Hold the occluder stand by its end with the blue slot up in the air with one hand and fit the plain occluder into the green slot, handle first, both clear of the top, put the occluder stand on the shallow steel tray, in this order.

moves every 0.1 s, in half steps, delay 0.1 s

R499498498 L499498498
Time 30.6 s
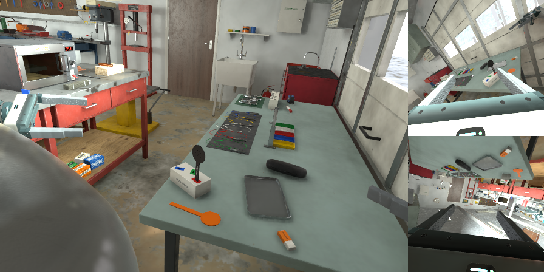C524 R599563356460510591409511459128e592611239 L420567425595507530526535410128e353613337

R491504505497500499500 L506502503500502504500
R479512516492502498495 L516510512500506509493
R462524535482504496500 L531522527501512518500
R442536552471506493496 L545534541500518525493
R426546565466506491500e525476546 L557542551499522532500
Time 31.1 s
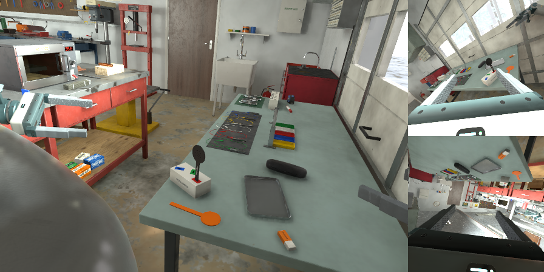C524 R595566360461516591409509460119e593611240 L423570428596513526520537409117e352611340

R417554573460508490496e523474567 L563548557500526537495
R414556572458508489500e517476586 L564550559499526539500
R413556570458508489496 L562550559499526539495
R414556563458508489500 L562550559499526539500
R413556554458510489495 L562550559499526539497
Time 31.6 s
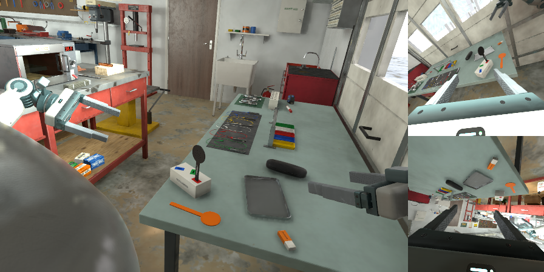C524 R577578375468544584407504463111e597606254 L436580441592537508493537407107e355597361

R413556545458510489500 L565548556500526541500
R415554537458508489495 L570548548500526541500
R417554532455508488500 L575546537501526540500
R417554527455508488496e461474624 L580546525501526540500
R414554526455508488500e463466620 L584546516501526540500
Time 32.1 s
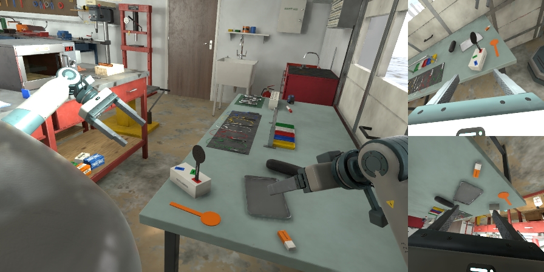C524 R559590385478570567405501468097e595600277 L450591451578561490465530411104e371583382

R414552526456508490495e473448613 L586546512501526540500
R416552525458508489500e483428607 L585544510501526540500
R416552525458508489495e482420605 L587542509501526540500
R416552525458508489500e473418606 L587542509501526540500
R418550524456508490495e461416608 L585544510501526540500
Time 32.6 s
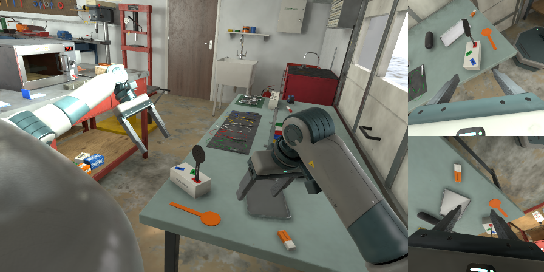C524 R541602391487589543404499474087e589590300 L468601455555580476441517421104e395571394

R418548524456508490500e449414607 L579546507500524537500
R417548523456508490496e438416604 L572548502501520531500
R419548524458508491500e430420597 L555546493502516524500
R425550521463508491500e424426590 L537542489504510516500
R439554517470506491500e428450569 L521532488
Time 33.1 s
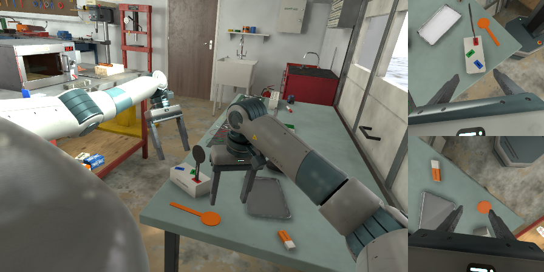C524 R524613397496599513402499480078e578572322 L483612456532589468428501431104e426556399

R456560511478506494500e440482544
R473560505e458506523 L502506492501500502500
R488554502495502498500
R497538499
hold
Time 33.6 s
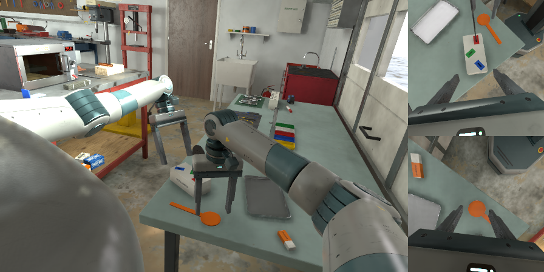C524 R516625399500600500401500483078e567567331 L485615456529591469427500432104e430555398

L501498493
hold
hold
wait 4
R502496495
hold
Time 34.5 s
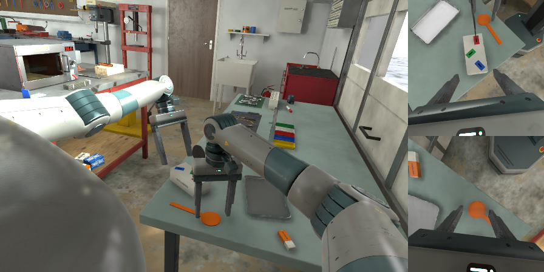C524 R516627399500600500402500483078e567569331 L485615456529591469427500432104e430555398

hold
hold
R501498497501500502495
R501500497
R498504496
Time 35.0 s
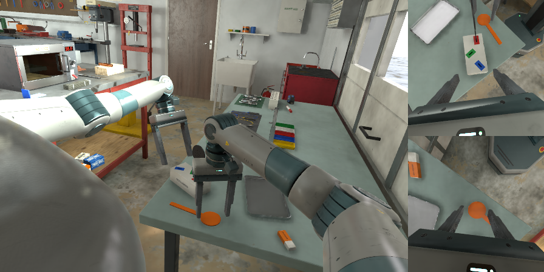C524 R517627399500600500402500483073e567569331 L485615456529591469427500432104e431555398

R498508496
R498512496
R498512496
R500512496
R501510497
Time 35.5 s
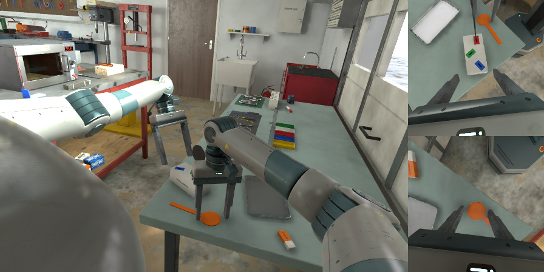C524 R516629399500600500402500483073e567570330 L485615456529591469427500432104e431555398

R501510497
R501510497
R499508498
R501508497
R501506497
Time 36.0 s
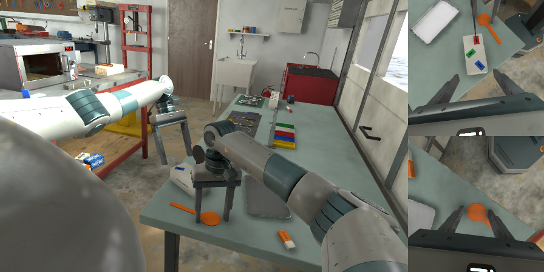C524 R516631399500600500402500483073e567571330 L485615456529591469427500432104e431555398

R501510497
R501498497
hold
hold
hold
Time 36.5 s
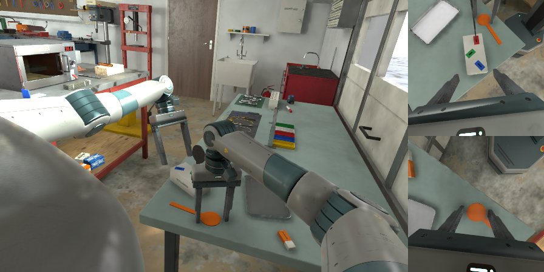C524 R516631399500600500402500483073e567571330 L485615456529591469427500432104e431555398

hold
hold
R501498497500500500481
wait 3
R501494497500500500492
R501488497
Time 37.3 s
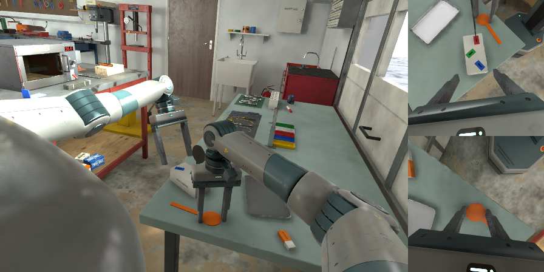C524 R516631399500600500402500483059e567571330 L485615456529591469427500432104e431555398

R499472498
R499454498
R501452497
R501466497
hold
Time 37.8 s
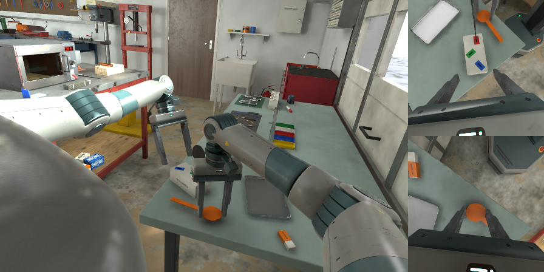C524 R516625399500600500402500483059e567568331 L485615456529591469427500432104e431555398

hold
hold
hold
R499490498504494498500
R498478501509488495500
R496464502515480490500
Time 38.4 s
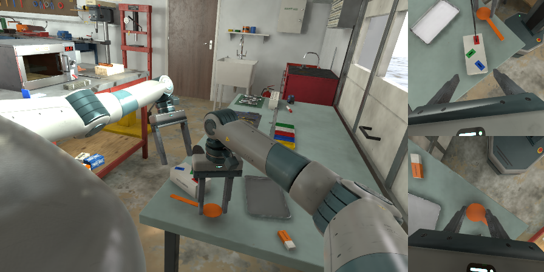C524 R516623399500600500402500482059e567567331 L485615456529591469427500432104e431555398

R496452505520474487500
R494444506523468483500
R493438508524466482500
R490438508524464482500
R491436509526464481500
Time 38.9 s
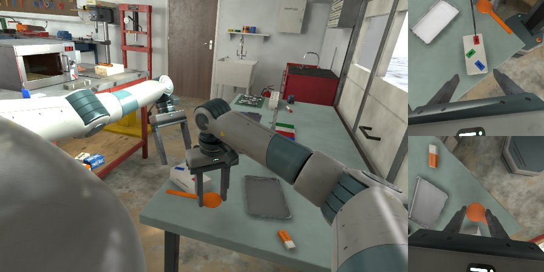C524 R515614400508599515407513465059e570561332 L485615456529591469427500432104e431555398

R490436508527464483500
R490434508527464483500
R490436508524464482500
R489434508526466481500 L501498493
R489434508526466481500 L500504488
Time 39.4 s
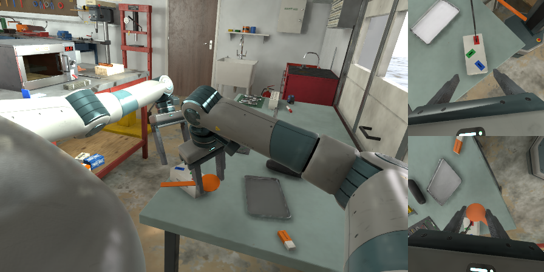C524 R513601402514592536422533447059e573553332 L485615456529591469427500432104e431555398

R488434507527464483500 L504514482500500500496
R488434507527464483500 L507528476
R488434507526464481500 L511540471500500500493
R486434508526464481500 L515550469
R486432508526464481500 L515550473
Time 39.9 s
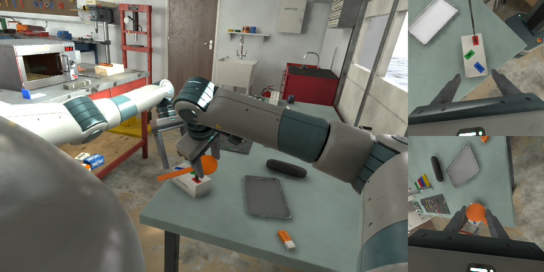C524 R510588405514581557443553438059e577545331 L486619453528591469427500432094e428561397

R485432506527464483500 L514544479
R485432506527464483500 L511532483
R485432506527464483500 L508518486
R485432506526464481500 L504506491500500500464
R481432503526464481500
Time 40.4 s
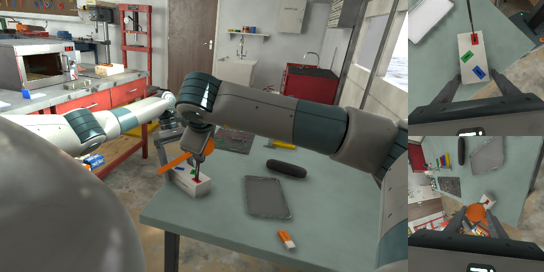C524 R507574407507567574467572438059e582538329 L489628449528591469427499432094e428567395

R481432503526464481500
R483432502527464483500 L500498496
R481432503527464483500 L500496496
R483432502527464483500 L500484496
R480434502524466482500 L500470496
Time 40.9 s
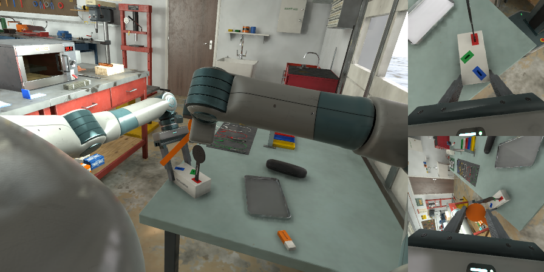C524 R504561408494552585493585448059e588532324 L489629449528591469427499432070e428567395

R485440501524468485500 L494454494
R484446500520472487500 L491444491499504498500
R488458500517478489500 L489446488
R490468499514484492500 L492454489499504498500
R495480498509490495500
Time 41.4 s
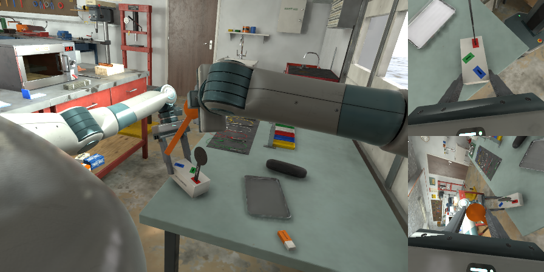C524 R500549409480539590513592463059e593528319 L488621448528591468426500433071e426566396

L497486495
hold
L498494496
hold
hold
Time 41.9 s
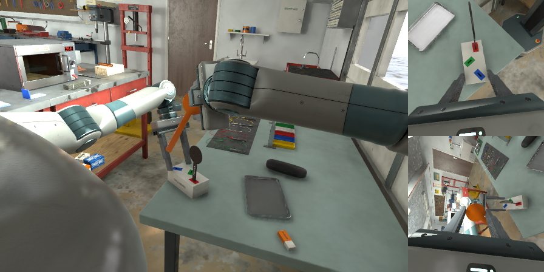C524 R499547409477536590516593467059e594528318 L488618448528590468425500433069e425565396

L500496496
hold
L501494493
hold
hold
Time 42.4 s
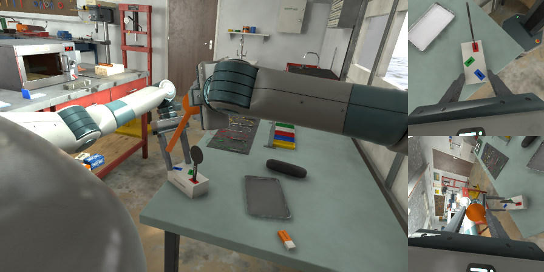C524 R499547409477536590516593467059e594528318 L488617448528590468425500433069e424566396

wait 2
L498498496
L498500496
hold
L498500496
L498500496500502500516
